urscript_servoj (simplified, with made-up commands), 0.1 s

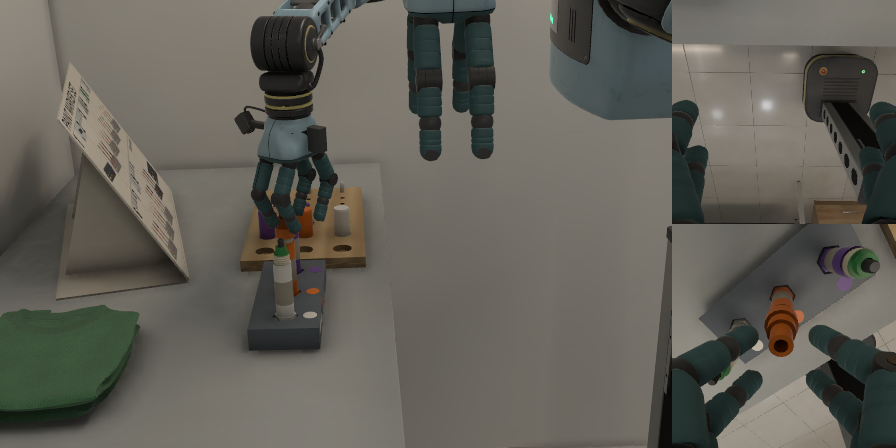R joints 84 23 -99 95 -96 79 20, 447 -39 148, 0 0 -100, -61 -79 0, 33, tips 19 -25 131, 19 25 131, -19 24 131, -19 -24 131. L joints 114 97 -83 132 -70 115 -51, 292 361 377, 0 0 -100, 0 -100 0, 112, tips 19 66 131, 19 -66 131, -19 -66 131, -19 66 131. Torso joints 791. Base. Camera 362 1048 560, 3 -93 -37, -100 -2 -4
right: servoj([1.4747, 0.4022, -1.7309, 1.6586, -1.6764, 1.3816, 0.3566])
right: rq_move(179)
right: set_thumb([0.019, -0.025, 0.131])
right: set_index([0.019, 0.025, 0.131])
right: set_middle([-0.019, 0.024, 0.131])
right: set_ring([-0.019, -0.024, 0.131])
left: servoj([1.9968, 1.6937, -1.4402, 2.3056, -1.2167, 2.0083, -0.8829])
left: rq_move(0)
left: set_thumb([0.019, 0.066, 0.131])
left: set_index([0.019, -0.066, 0.131])
left: set_middle([-0.019, -0.066, 0.131])
left: set_ring([-0.019, 0.066, 0.131])
set_torso([0.791])
set_base([0.000, 0.000, 0.0000])

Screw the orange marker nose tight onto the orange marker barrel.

right: servoj([1.4966, 0.4438, -1.7534, 1.6990, -1.6636, 1.3660, -0.3352])
right: rq_move(180)
left: servoj([1.9980, 1.6918, -1.4388, 2.3040, -1.2149, 2.0103, -0.8819])
set_base([0.000, 0.000, 0.0001])
